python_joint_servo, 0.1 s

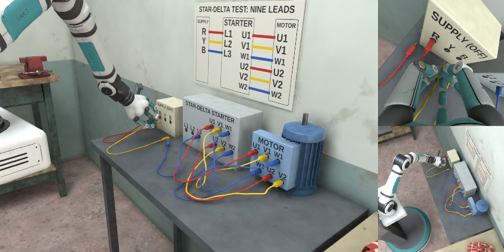R joints -29 54 92 86 -27 55, 727 240 65, 68 -14 -72, -41 -88 -22, 8, tips 0 -12 141, 7 -3 138, 6 7 139, -3 13 141, -11 -9 141. Torso joints 718. Base. Camera -56 -674 493, 69 63 -35, 68 -74 0
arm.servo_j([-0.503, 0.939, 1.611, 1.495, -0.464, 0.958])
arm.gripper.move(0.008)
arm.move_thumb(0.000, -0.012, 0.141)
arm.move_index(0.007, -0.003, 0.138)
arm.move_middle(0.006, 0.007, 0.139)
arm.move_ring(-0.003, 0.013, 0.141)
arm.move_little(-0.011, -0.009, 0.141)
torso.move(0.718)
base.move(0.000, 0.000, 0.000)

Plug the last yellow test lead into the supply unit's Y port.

arm.servo_j([-0.520, 0.922, 1.588, 1.604, -0.484, 0.870])
arm.gripper.move(0.000)
arm.move_thumb(0.000, -0.005, 0.136)
arm.move_index(-0.001, 0.000, 0.132)
arm.move_middle(-0.002, -0.002, 0.131)
arm.move_ring(0.002, -0.004, 0.130)
arm.move_little(0.003, 0.002, 0.130)
